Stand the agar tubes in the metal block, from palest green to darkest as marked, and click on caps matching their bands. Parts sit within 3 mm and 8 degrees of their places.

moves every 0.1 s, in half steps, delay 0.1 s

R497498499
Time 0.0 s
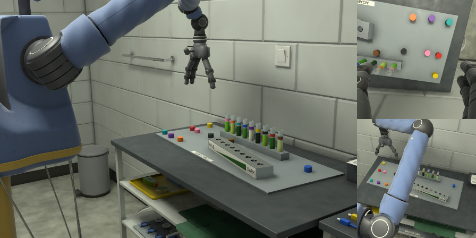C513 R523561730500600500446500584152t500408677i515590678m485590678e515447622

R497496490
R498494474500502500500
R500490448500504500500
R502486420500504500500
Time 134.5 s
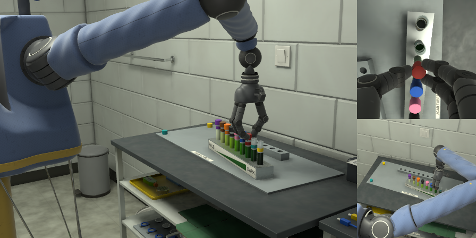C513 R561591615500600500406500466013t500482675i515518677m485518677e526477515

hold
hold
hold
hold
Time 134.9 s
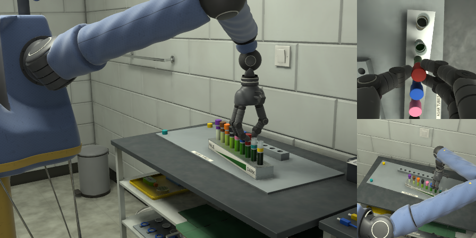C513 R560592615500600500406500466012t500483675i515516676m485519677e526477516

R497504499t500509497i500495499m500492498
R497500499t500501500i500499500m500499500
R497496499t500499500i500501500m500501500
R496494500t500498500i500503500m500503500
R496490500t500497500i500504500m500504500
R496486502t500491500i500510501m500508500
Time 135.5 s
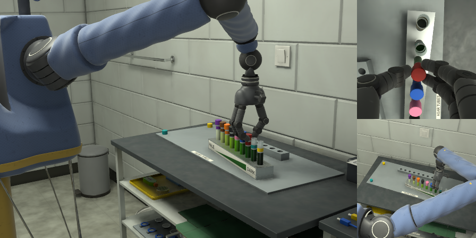C513 R561592615500600500406500466017t500480676i515518676m485521678e526477516

R496470502t500488500i500513501m500510500
R494456505i500510501m500507500
R481452528i500505501e497474517
R464454552500498500500t500498501i500502501
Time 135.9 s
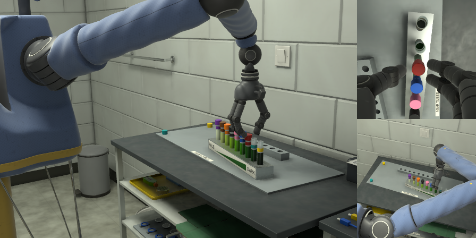C513 R560587615500600501406501466038t500469676i515529677m485530678e525476515

R451460575
R444472587498498501500e518470570
R440484594498496501500e520472579
R438492595e519478580
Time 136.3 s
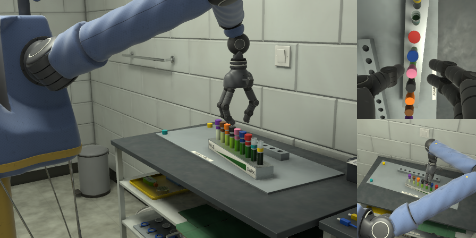C513 R551579630500600500406500465042t500467677i515531678m485531678e527468527

R438496595e519484580
R438496595503498501500e516488579
R440498594503496501500e513490583
R438498595e512492588
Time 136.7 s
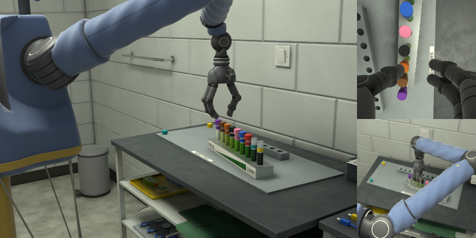C513 R538578650501600500407500463042t500467677i515532678m485531678e530462546

R438498595500498500500e510494594
R438500595500496500500e507496593
R438508595e505502594
R439514592503498501500e503506593
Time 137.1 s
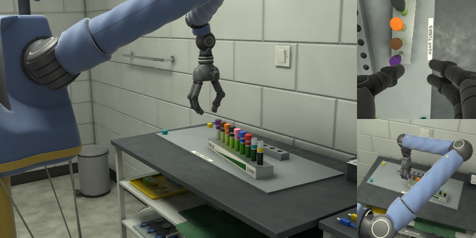C513 R525579671501600499408500460042t500467677i515532678m485531678e532459568

R441522591503498501500e502512596
R443530590e501520598
R441536591502496499500e499524599
R441536591e495526599
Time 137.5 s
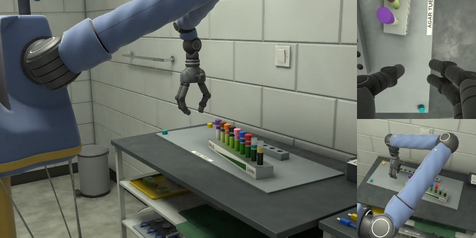C513 R512584691500600499409500459042t500467677i515532678m485531678e531460591

R442534588e491528597
R444534587503498501500e487530597
R441536586503496501500e482532597
R442536588e478532597
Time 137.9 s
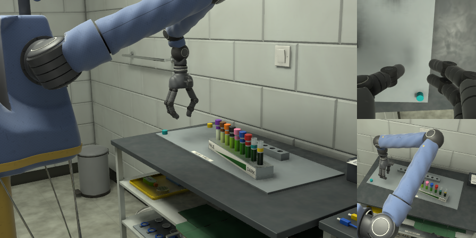C513 R500592711500600499410500457042t500467677i515532678m485531678e528465614

R443536590502498499500
R444534587502498499500
R447538581502496499500
R455536570
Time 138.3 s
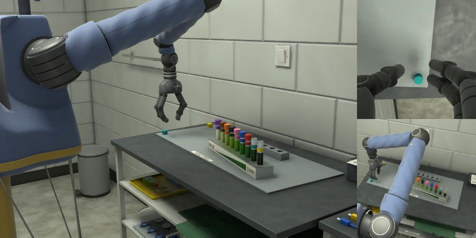C513 R487601730500600499410500456042t500467677i515532678m485531678e522472636

R468530548502498499500e479526551
R480524526
R489512510
hold
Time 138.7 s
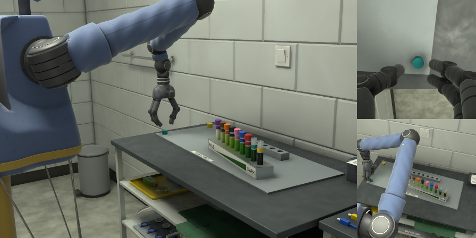C513 R480608742500600500411500454042t500467677i515532678m485531678e517477649

R500498500
hold
hold
hold
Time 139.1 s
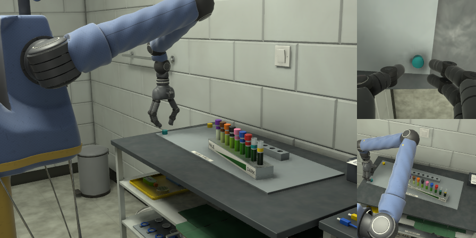C513 R480609742500600500411500454042t500467677i515532678m485531678e517478649

R502512495t500506500i500495500m500495500
R503524489
R503530492t500506500i500495500
R499528498t500506500i500495500m500495500
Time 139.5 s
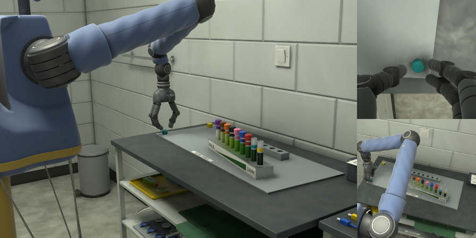C513 R481612741500600500411500454033t500472677i515528678m485527678e518480649

R496520502t500506500i500495500m500496500
R496512502t500506500i500495500m500496500
R497506499t500506500i500495500m500495500
Rt500506500i500495500
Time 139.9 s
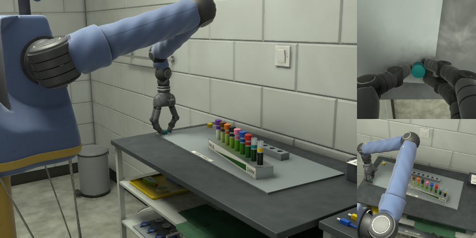C513 R481617741500600500411500454021t500479677i515522678m485523678e518483649

Rt500506500i500495500m500495500
R498498501t500504498i500497499m500497499
Rt500512494i500491496m500491496
Rt500519491i500485494m500485494
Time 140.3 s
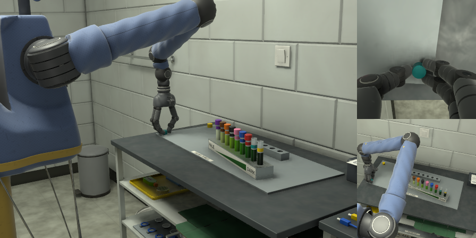C513 R481617740500600500411500454016t500482677i515520678m485521678e519484649

R498490501t500520490i500484494m500484494
R498478501t500520491
R497464499m500484494
R498452496e496470488
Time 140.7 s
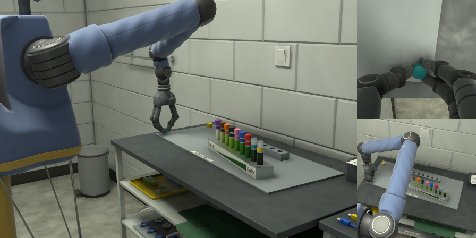C513 R481614740500600500411500454013t500484676i515519678m485520677e519482649

R511450477e505464470
R525454453
R540460430498502501500
R549466416498504501500
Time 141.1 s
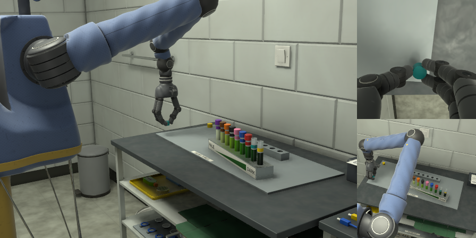C513 R485604733501600501411501454013t500484676i515519678m485520677e520475641

R551468411e537478405
R549470412500502500500e530478406
R552470413e527480403
R550470414498502501500e523484405
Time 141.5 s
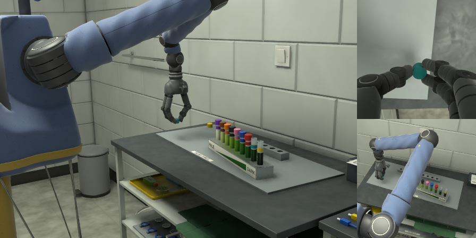C513 R497598714500600501410501456013t500484676i515519678m485520677e528469621

R550470414498504501500e519484405
R551470411
R551470411497502499500
R551468411497502499500
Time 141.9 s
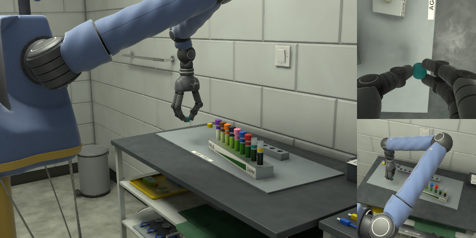C513 R509591694500600501409501458013t500484676i515519678m485520677e532465598

R550470414498502501500e504488402
R551470411498502501500e498488400
R549470412497502499500e497494403
R549470412497504499500e495498402
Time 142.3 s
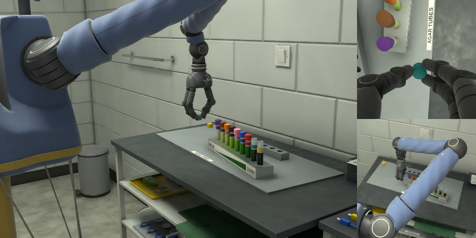C513 R521585675500600501409500459013t500484676i515519678m485520677e533462575

R552470413e492500405
R551472411e489504404
R551476411499502498500e487508405
R553484410499504498500e485512409
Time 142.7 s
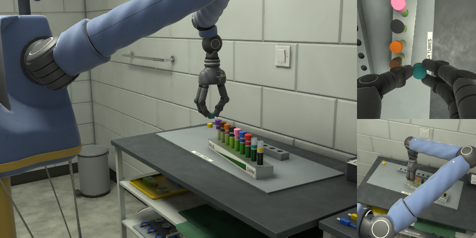C513 R533580655500600501408500461013t500484676i515519678m485520677e531462553

R553490410e485516413
R553494410497502499500e485522418
R553496410497502499500e483524419
R553498410497504499500e481526424
